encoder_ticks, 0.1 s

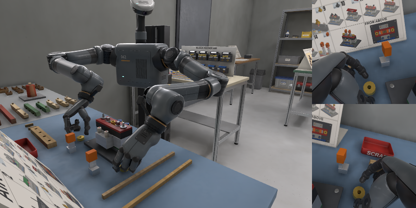R joints 77 41 -73 98 -134 76 -65, 578 33 28, 15 35 -93, 87 -49 -5, 20, tips 17 21 123, 26 72 125, 6 44 75, -13 40 67. L joints 36 66 -33 91 79 -54 27, 659 315 25, -7 -38 -92, -100 5 6, 25, tips 17 -17 123, 26 -73 124, 6 -44 74, -13 -41 66. Torso joints 537. Base. Camera 1068 626 375, -85 -44 -30, -46 89 0
2921,2517,1214,3162,521,2916,1306,20,17,21,123,26,72,125,6,44,75,-13,40,67,2454,2800,1674,3086,2948,1436,2359,25,17,-17,123,26,-73,124,6,-44,74,-13,-41,66,537,0,0,2048

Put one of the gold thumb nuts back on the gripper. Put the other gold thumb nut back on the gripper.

2913,2511,1206,3158,507,2907,1314,20,17,21,123,26,71,125,6,44,74,-13,40,67,2448,2794,1670,3081,2943,1445,2356,24,17,-18,123,26,-71,125,6,-44,76,-13,-41,67,537,0,0,2048
